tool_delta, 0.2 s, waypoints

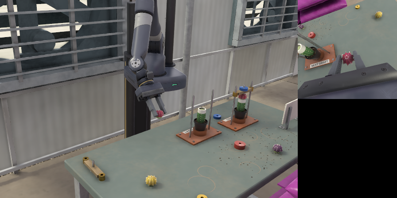R 56 526 1157, 42 72 -56, -79 -1 -61, 35. Camera 646, 1 38 93, 100 -3 0

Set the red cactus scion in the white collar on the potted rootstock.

R512450492504500497499
